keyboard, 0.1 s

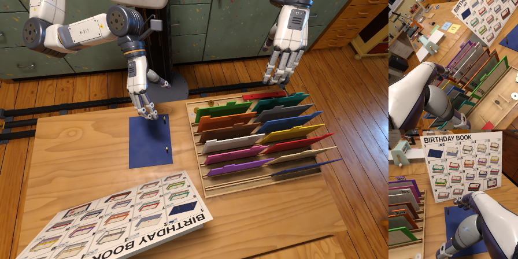R -66 482 304, 54 82 -17, -30 0 -95, 96, tips 15 -12 123, 21 106 124, 4 106 125, -13 107 122, -28 104 102. L 235 370 371, 0 100 0, 11 0 99, 96, tips 15 12 123, 21 -106 124, 4 -106 125, -13 -107 122, -28 -104 102. Base. Camera 656, 7 92 40, 100 -8 0

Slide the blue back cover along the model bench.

R> f6 x6 thumb 0 10 1 index 0 -10 1 middle 0 -11 0 ring 0 -11 0 little 0 -8 4 L> a3 f1 s3 j1 x6 thumb 0 -10 1 index 0 10 1 middle 0 11 0 ring 0 11 0 little 0 8 4
